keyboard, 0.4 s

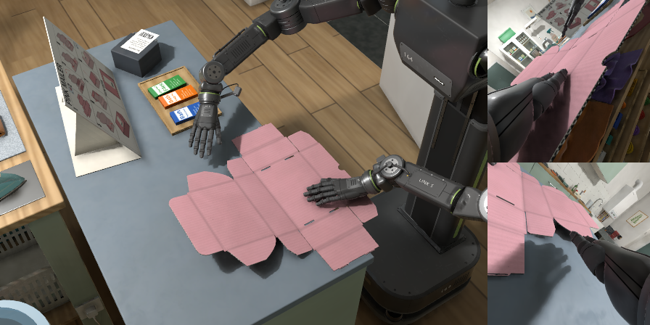R -153 1217 1161, -4 97 -24, -15 -24 -96, 25, tips 46 87 63, 22 121 81, 4 129 86, -15 122 82, -33 103 71. L 191 1267 973, -30 95 0, 95 30 -2, 27, tips 46 -87 63, 22 -122 79, 3 -132 82, -15 -123 80, -34 -104 69. Base. Camera 2089, -4 75 66, 100 5 0

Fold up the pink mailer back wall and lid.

R> a2 f23 s16 x1 L> x16 index 0 1 1 middle 0 2 2 ring 0 2 2 little 0 1 2
